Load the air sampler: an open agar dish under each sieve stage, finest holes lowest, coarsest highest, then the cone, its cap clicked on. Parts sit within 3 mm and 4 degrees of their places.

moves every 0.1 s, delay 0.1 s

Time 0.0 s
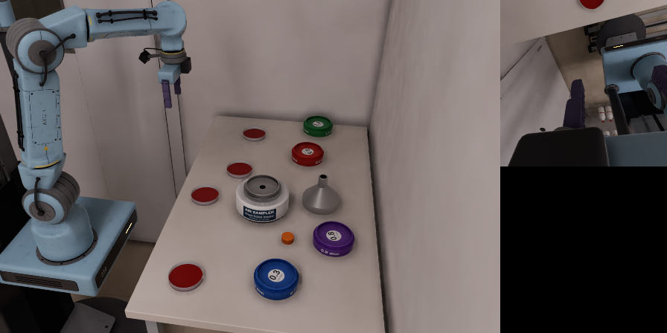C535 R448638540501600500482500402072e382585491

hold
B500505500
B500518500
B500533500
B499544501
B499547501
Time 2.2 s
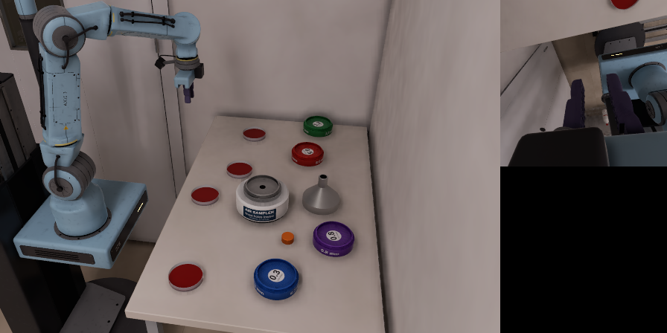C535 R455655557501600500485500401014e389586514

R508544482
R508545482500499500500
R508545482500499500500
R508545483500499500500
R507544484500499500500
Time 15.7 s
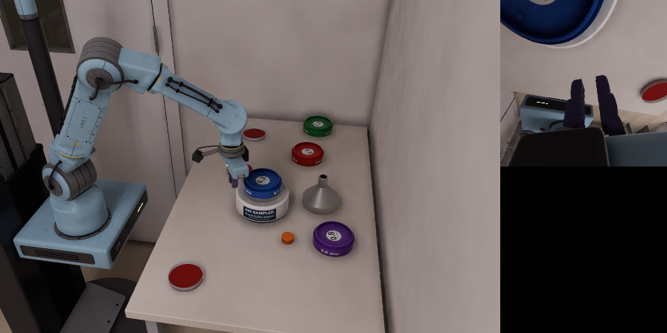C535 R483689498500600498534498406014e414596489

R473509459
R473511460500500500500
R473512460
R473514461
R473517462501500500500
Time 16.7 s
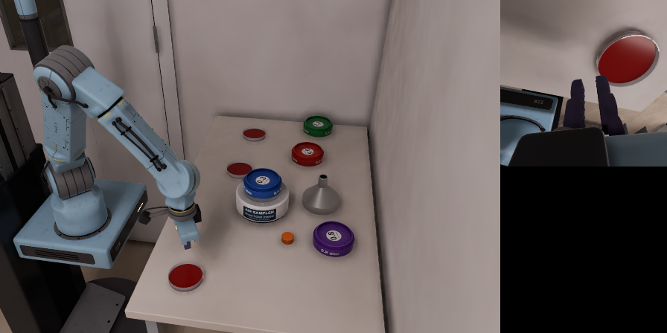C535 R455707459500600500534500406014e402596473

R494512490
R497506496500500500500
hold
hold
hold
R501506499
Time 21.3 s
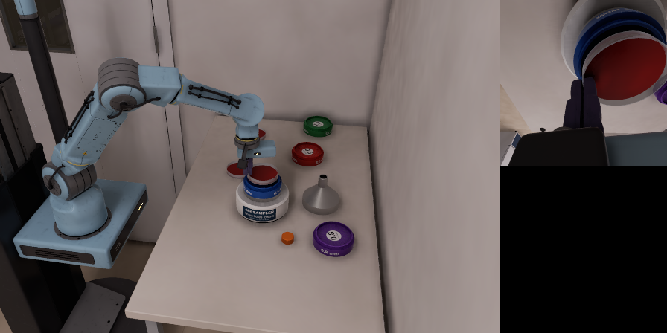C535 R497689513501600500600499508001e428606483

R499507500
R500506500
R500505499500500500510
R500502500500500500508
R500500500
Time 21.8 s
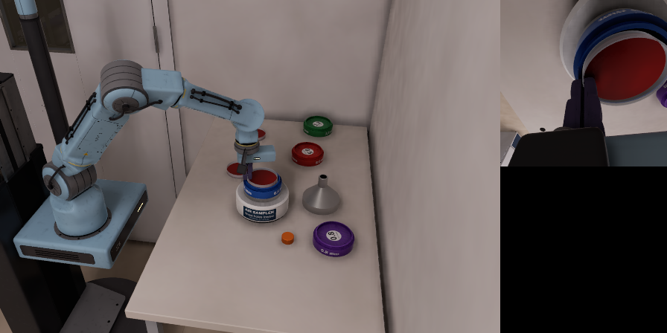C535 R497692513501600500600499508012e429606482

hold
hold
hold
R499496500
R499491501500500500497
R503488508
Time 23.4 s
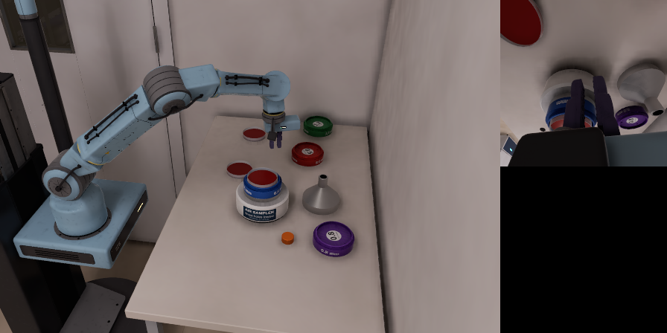C535 R520689552504600500599496513011e451622508

R524516542500498499500
R524521540500498499500
R522522538
R519524532501499498500
R515524525
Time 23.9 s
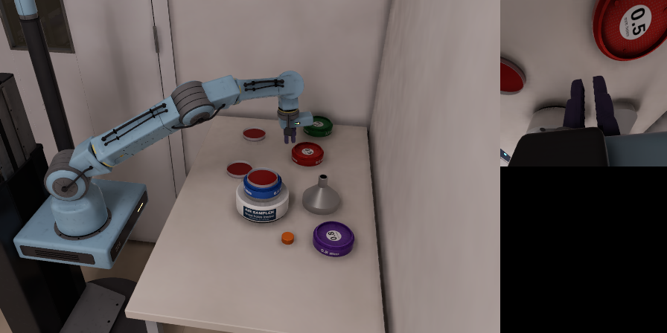C535 R531698572505600501599495516011e460638525

R511518516500499499500
R506513510500499499500
R502507504
hold
hold
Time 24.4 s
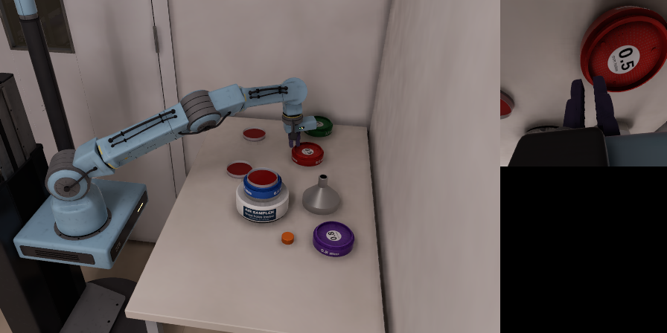C535 R535706578507600501598493517011e464649534

hold
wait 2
R501505500
R502510499
R502512499
R501511500
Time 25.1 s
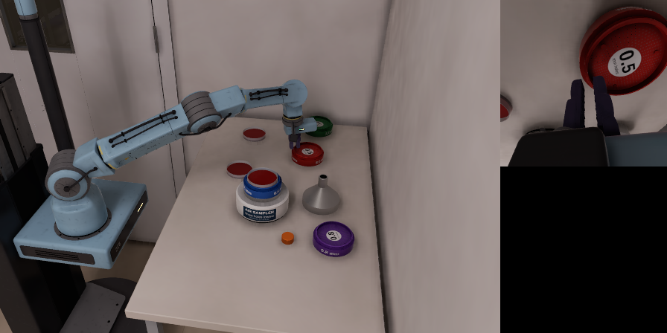C535 R536709578507600501598493517011e464650533

R501509500
R501506500500500500489
R501503500
hold
hold
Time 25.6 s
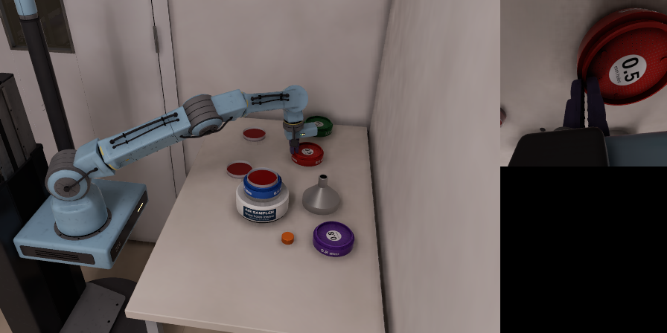C535 R536712578507600501598493517003e465652533

R499497497
R496492493
R492484487500501500500
R488477482500501501500
R485472474500501501500
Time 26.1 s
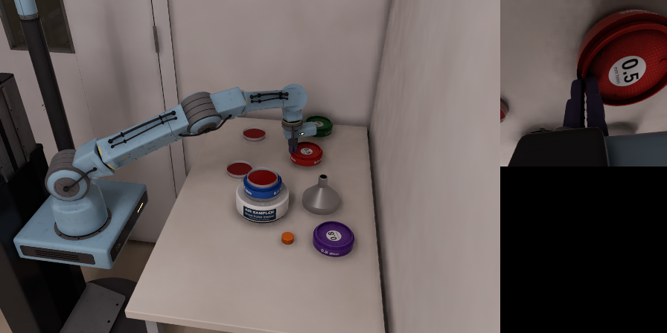C535 R534708574506600501598494516003e463644527

R481469469e487463465
R479469465500502500500
R478470464500502501500
R478473464500501501500
R478475462500501501500
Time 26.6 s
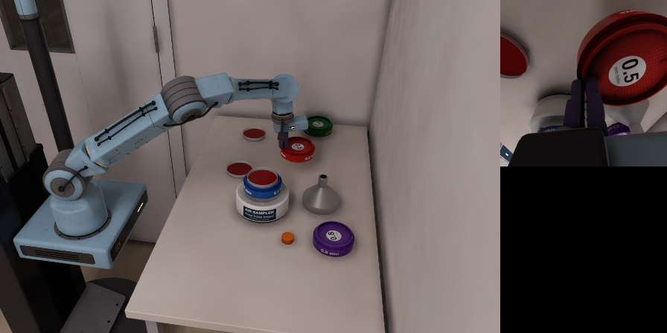C535 R523692556505600501599495514003e453624509

R477477461500501501500
R476478461500501501500
R475481460500502501500
R475484459e471478472
R475487458500501500500
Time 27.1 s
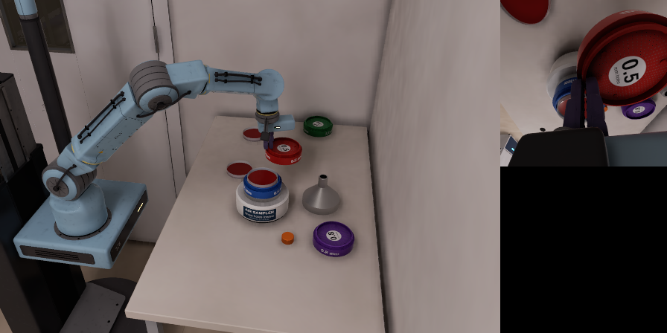C535 R509681535503600501599497511003e437610494

R475491459500501501500
R477498463500501501500
R482505469
R488507479500501500500
R492506487
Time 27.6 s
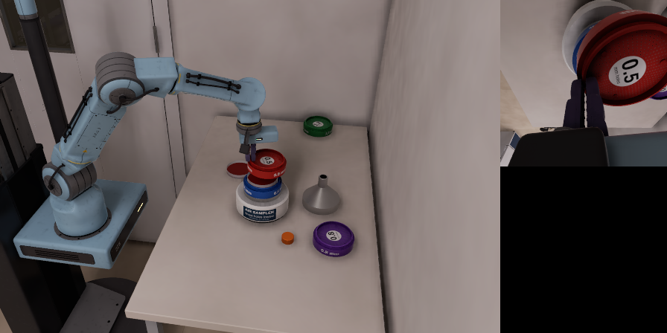C535 R497680515502600501600498509003e424603485

R496504494
hold
hold
hold
R500504500500500498500
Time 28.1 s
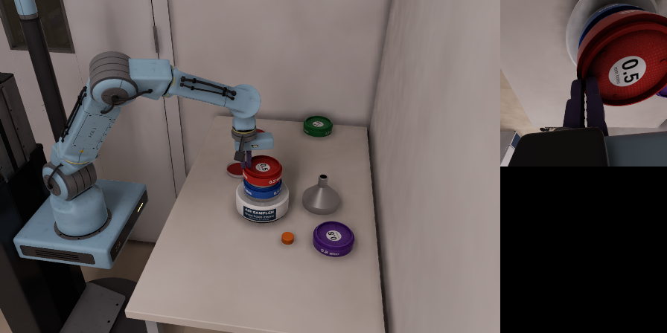C535 R495681513502600500600498509003e423602484

R500508501500500496500
R500508501500500496500
R500507500
R500506500
R500506500
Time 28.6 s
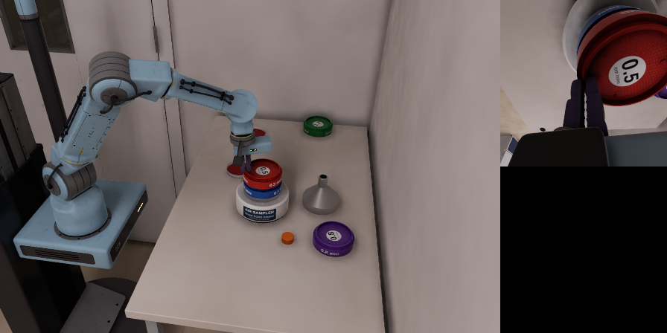C535 R495686513506600500599494509003e423602484

R499505500
R499505500500500500510
R500503500500500500505
hold
hold
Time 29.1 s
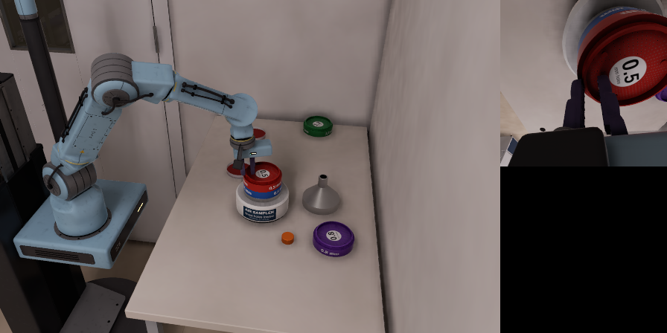C535 R495688513506600500599494509011e424603483

hold
hold
R499495500
R497490501500500500503
R495486506
R494487514500500501500
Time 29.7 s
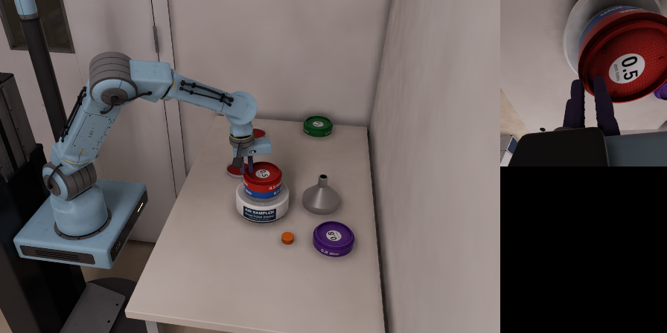C535 R494685514506600500599494509014e422601484

R491494527
R487504538500500502500
R484512543
R484518543500500501500e512504516
R484522543500500501500e516507516
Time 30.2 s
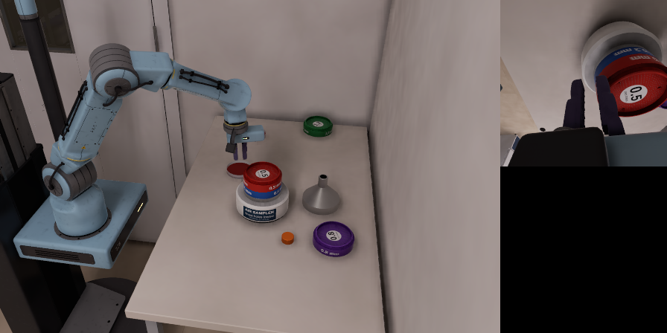C535 R488686532504600500600496509014e425601493

R485525542500500502500
R485529540
R487531537500500501500
R489530530500501501500
R492529523500501501500
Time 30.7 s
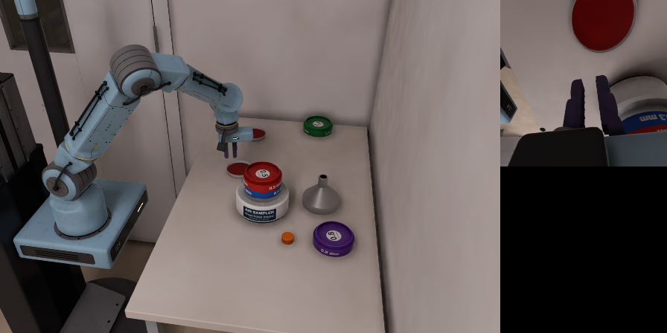C535 R481701554501600500600499509014e435607504

R494523514500500501500
R497515508
R499507503
hold
hold
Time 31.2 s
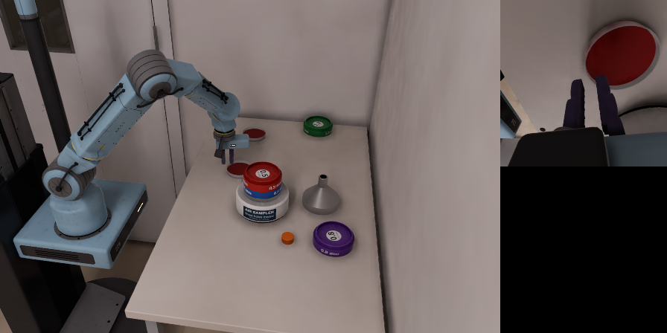C535 R479710559500600500600500508014e440610507

hold
R501505501
R501511501
R501514501
R500512500
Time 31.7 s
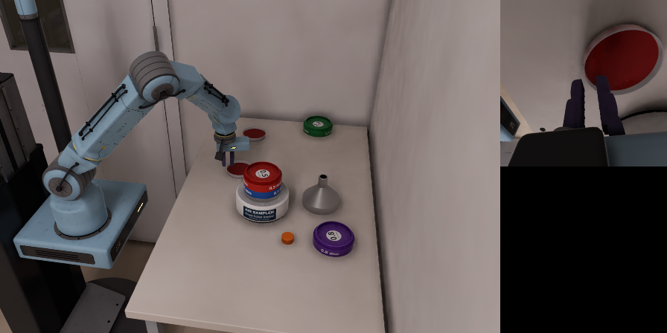C535 R479714560500600500600500508014e442612508

R500509499
R500507500499500500486
hold
R501501500
hold
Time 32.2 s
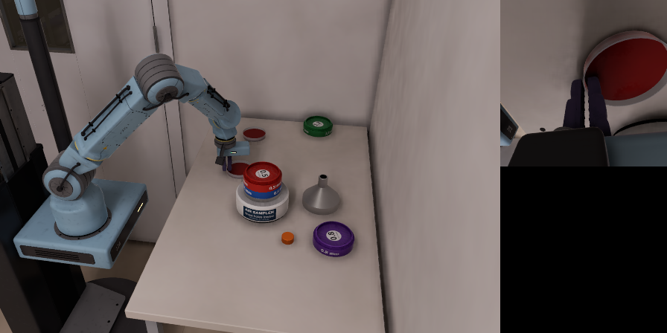C535 R479717559500600499600500508001e443614509

hold
hold
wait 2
R500495500
R500488500
R501479499
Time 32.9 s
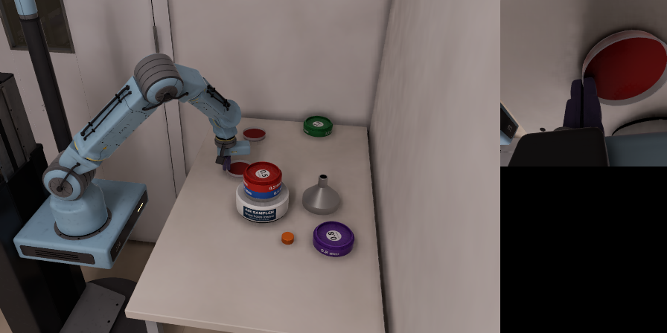C535 R479715559500600499600500508001e442612509

R502471497
R503462493501500500500e483485487
R505457488e480484484
R508457481
R509460477
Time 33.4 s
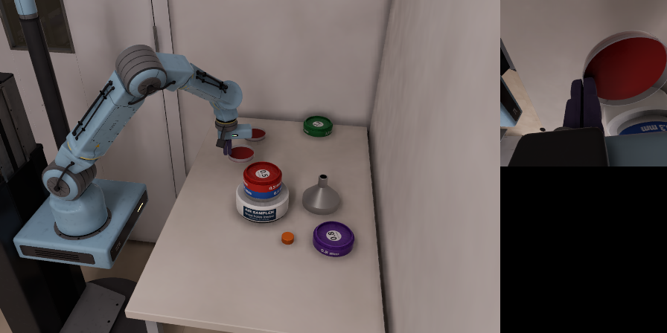C535 R481694554501600500600499508001e432604502

R512465471
R514470466
R516477461
R517483458
R518491456
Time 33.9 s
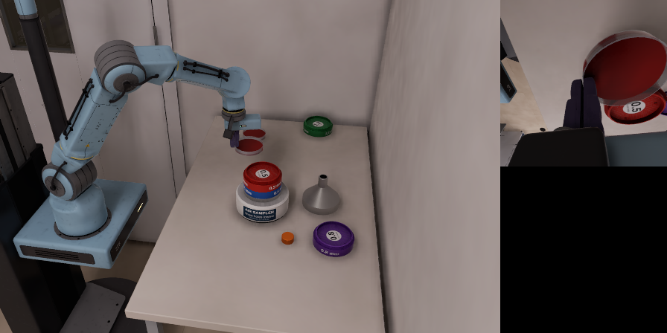C535 R489679534500600500600500508001e424600494

R517496457
R516502461
R514506467500499499500
R509508477
R505506486
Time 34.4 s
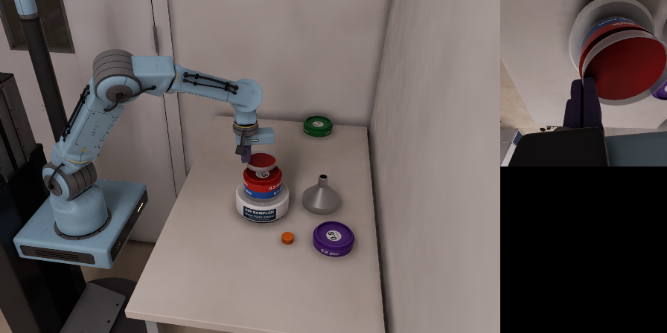C535 R496680516501600500600499509001e425602487

R503504494
hold
hold
hold
R499504500e501502496
R499508499500500499500
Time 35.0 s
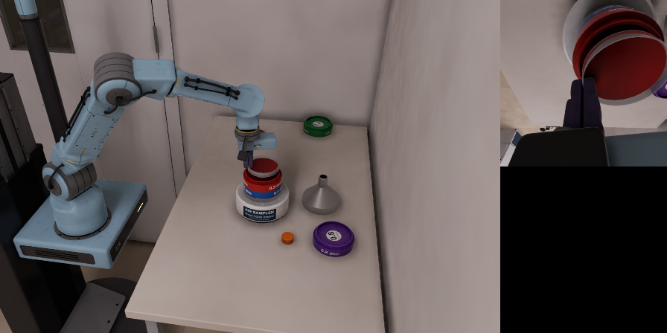C535 R497682513501600500600499509001e426603484

R500509499
R499508500
R500506500
R500504499500500500510
R500502500500500500508
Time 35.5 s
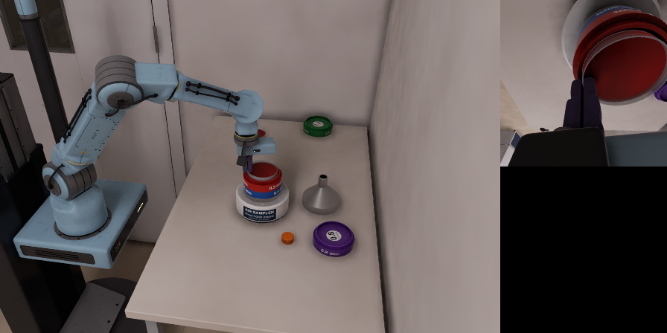C535 R497686513502600500600498509001e426604483

R500501500
hold
hold
hold
R499495500
R499491499500501500497
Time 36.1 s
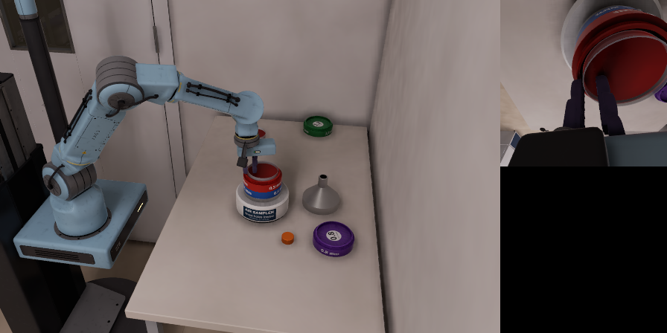C535 R497686513502600500600498509014e426604483

R505488495
R513488489
R523491482
R531496476
R535503472
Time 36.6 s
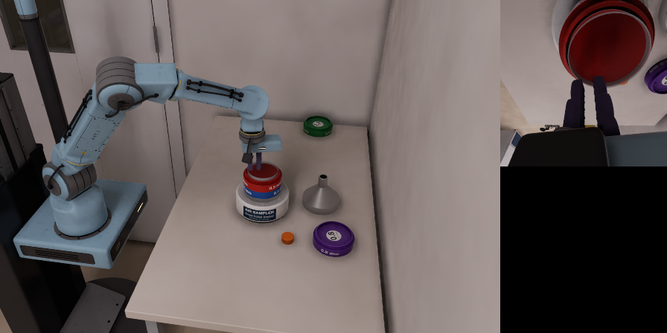C535 R502680508502600500600498508011e428606483

R537508470
R537513471
R537517471500500501500
R535519472
R534522473
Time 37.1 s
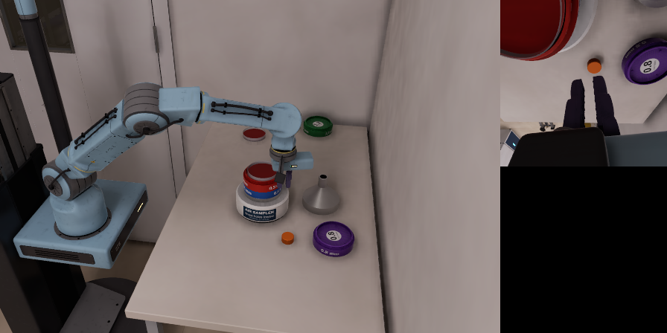C535 R524686490500600500600500508011e446624478

R533526474
R532529475
R526528479
R519526484
R513521490
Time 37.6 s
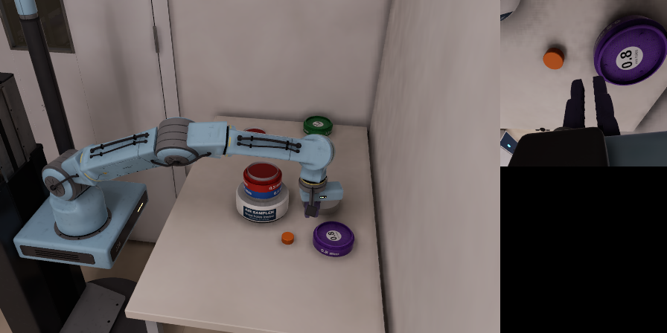C535 R539700477500600500600500508011e459645478

R507515494
R503506498
hold
hold
R500500500
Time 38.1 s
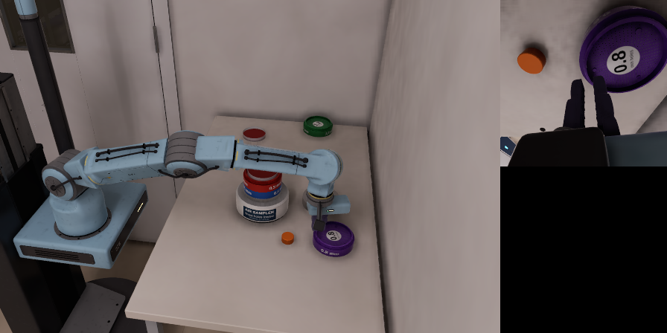C535 R542706475500600500600500508011e461649479

R500501500
R500506500
R500511500
R500513500
R500511500
R500509500
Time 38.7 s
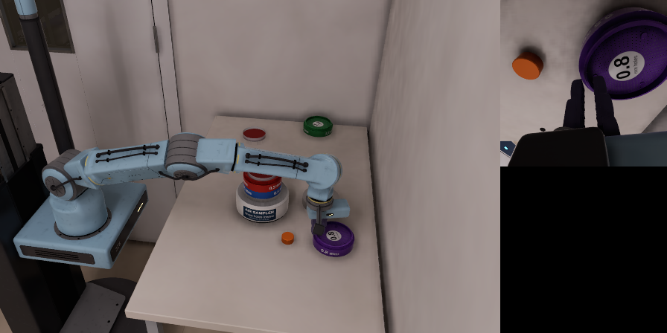C535 R542710475500600500600500508011e461650478

R500507500500500500489e502506495
R501503500e501505497
R501501499
hold
hold
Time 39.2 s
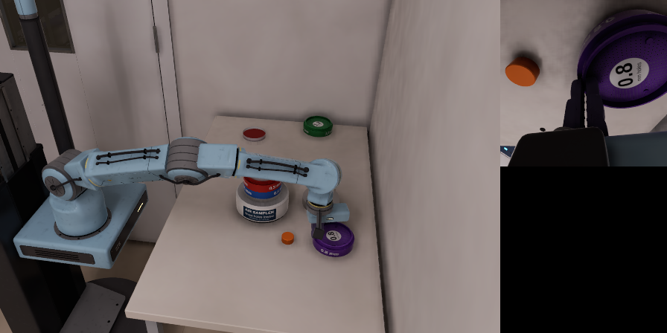C535 R543713475500600500600500508003e462652477

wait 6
R499495500
R498488501
R496477503
R493468506
R488459510
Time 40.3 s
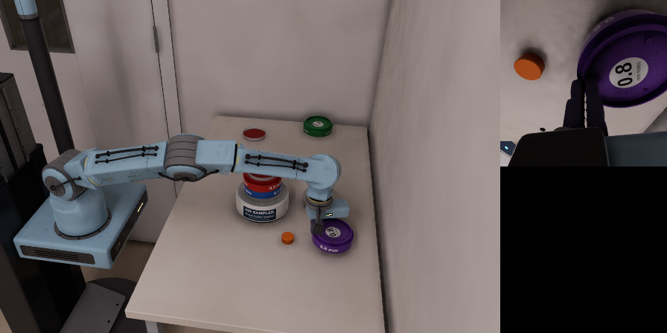C535 R541706476500600500600500508003e459646478

R483454514501500499500
R477455518
R473459521
R469465525
R465469528e468462501
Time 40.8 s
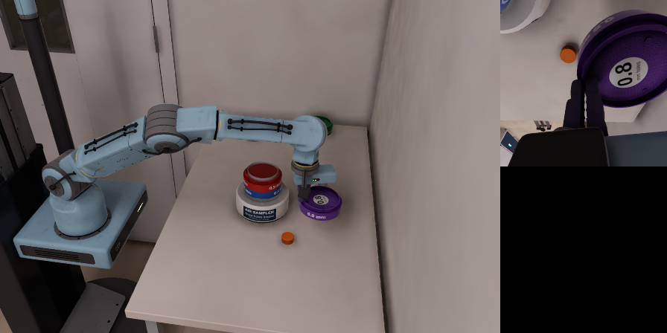C535 R530683485501600500600499508003e446624479

R462475530
R460482531
R459488533
R459493533501500499500
R463500529
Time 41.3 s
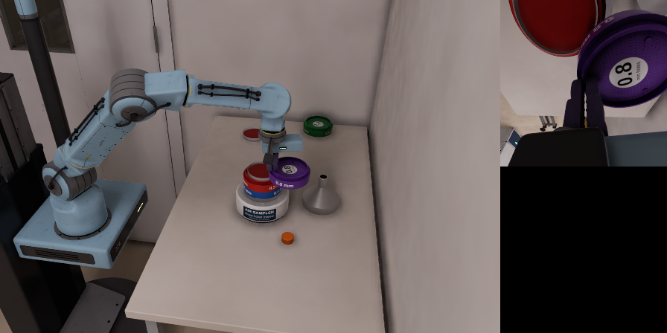C535 R508673503501600501600499508003e428606483

R468504524
R478506517500500500500
R487506511
R494504505
hold
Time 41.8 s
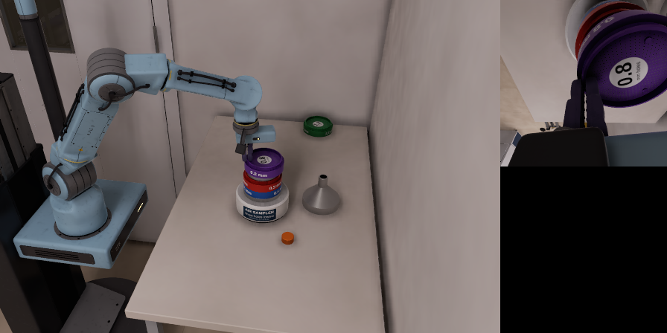C535 R496676513502600501600498509003e422601486

hold
hold
R500504500500500499500
R500508500500500498500
R500509500
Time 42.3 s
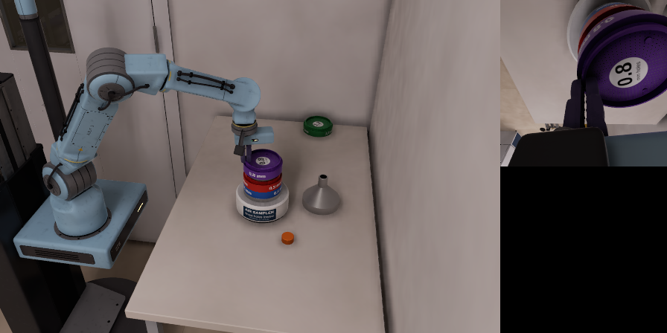C535 R495678513503600501600497509003e422601485

R500507500
R500506500
R500505500
R500505500
R500505500500500500510
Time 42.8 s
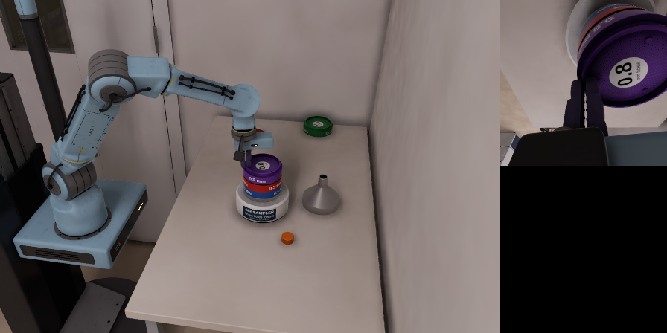C535 R495682513503600501600497509003e423602485

R499503500500500500505
hold
hold
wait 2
R499495500
R498490501500500500503
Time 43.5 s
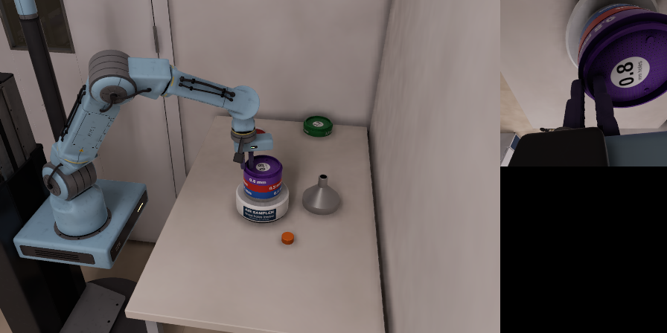C535 R495681513503600501600497509011e422601485

R498488509
R499489520
R499492534e507501512
R499495544499500501500
R498500549
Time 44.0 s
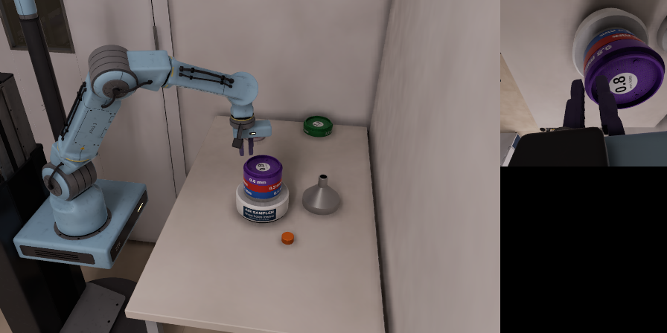C535 R494676527502600501600497509014e424601491

R498504552
R497508553
R498511554
R498513552
R498515552
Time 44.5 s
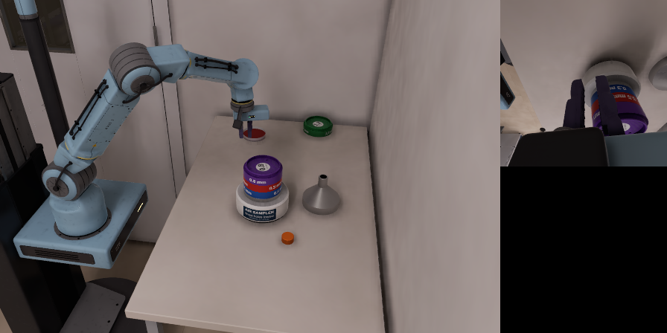C535 R493681556502600500600498509014e434605505

R498516551500500501500
R497518550e521519530
R498520551e520521531
R498520550e517521534
R498522549e515522536
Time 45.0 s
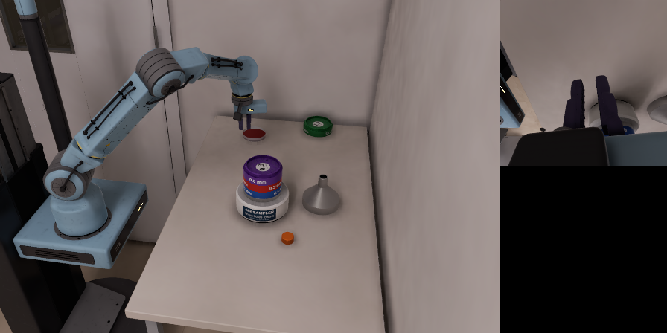C535 R493691584501600500600499509014e444616522

R498524547500500500500e513524536
R498526547e512527538
R497527546e510529538
R498525540500500500500e507527534
R499522533e505524529
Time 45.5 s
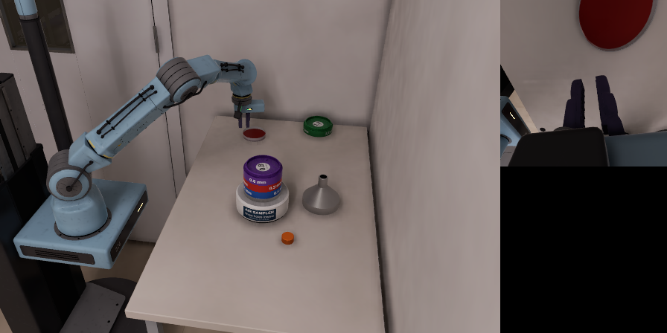C535 R492705609500600500600500509014e451631543

R499516523e503517520
R499511515
R500505507
hold
hold
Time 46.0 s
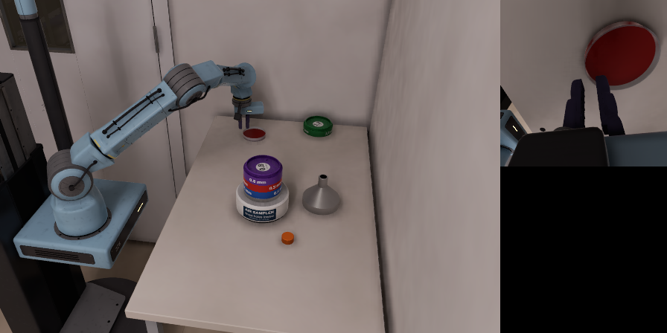C535 R492710616500600500600500509014e452636549

hold
R500506500
R501512500
R501514500
R500512500499500500500
R500509500
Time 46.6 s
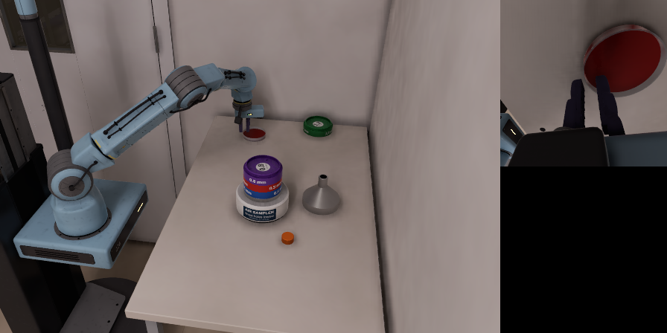C535 R492715616500600500600500509014e453639550

R500507501500500500486
R501503500
hold
R501500500
hold
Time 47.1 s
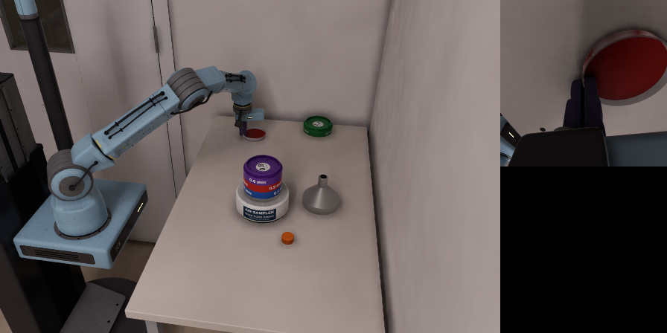C535 R492717616500600500600500509001e453640550

hold
hold
hold
R500497496500499500500
R500492490500497500500
R501485481500496500500
